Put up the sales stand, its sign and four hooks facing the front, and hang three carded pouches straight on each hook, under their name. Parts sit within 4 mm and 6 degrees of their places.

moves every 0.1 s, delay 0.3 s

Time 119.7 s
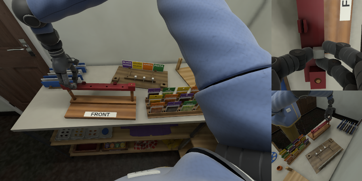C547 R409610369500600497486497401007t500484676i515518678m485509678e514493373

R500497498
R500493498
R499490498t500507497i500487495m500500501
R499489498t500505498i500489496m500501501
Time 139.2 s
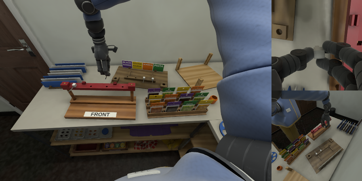C547 R453603388501600501490502401006t500485676i515519678m485510676e556484375

R472502472499497500500
R479510479499497501500i500486495m500499500
R489515488
R497514496500499500500
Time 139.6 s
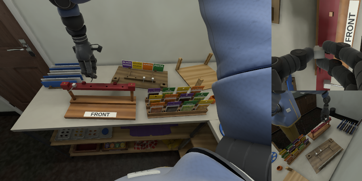C547 R438597373501600501494501400006t500485676i515519678m485510676e541480372

R500508498
hold
R499499498
hold
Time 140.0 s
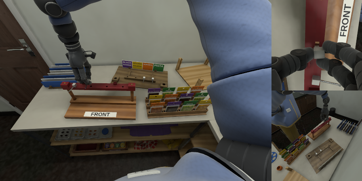C547 R432602368501600500497500400007t500485676i515519678m485510677e535483373

hold
R500500499499501500500
R500501499499503500500
R500501500499503500500i500485494m500500501
